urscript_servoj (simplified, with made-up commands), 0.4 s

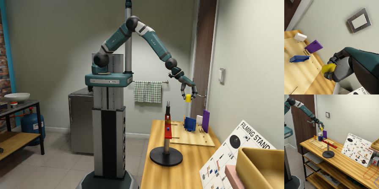R joints -75 41 99 1 -24, 221 609 263, 26 2 -97, -7 100 0, 24, tips 15 26 124, 24 65 126, 7 65 125. Torso joints 836. Base. Camera 1318 441 511, -97 -11 -21, -12 99 2
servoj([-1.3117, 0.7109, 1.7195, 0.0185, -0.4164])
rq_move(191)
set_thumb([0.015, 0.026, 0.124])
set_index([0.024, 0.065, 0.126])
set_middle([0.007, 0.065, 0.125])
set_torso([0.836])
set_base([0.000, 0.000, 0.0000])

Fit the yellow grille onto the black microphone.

servoj([-1.1527, 0.5502, 1.8656, 0.0403, -0.4202])
rq_move(230)
set_thumb([0.016, 0.037, 0.122])
set_index([0.023, 0.059, 0.124])
set_middle([0.006, 0.061, 0.124])
set_base([0.000, 0.000, 0.0001])
